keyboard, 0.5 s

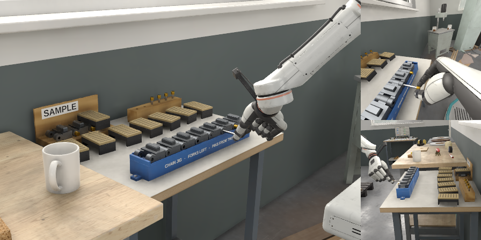R 196 475 1305, -45 79 40, 67 0 75, 1, tips 21 49 177, 23 79 178, 9 64 89, -14 61 80, -31 59 73. Base. Camera 538, 1 32 95, 100 -2 0

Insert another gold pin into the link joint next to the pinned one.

> a11 w9 x1
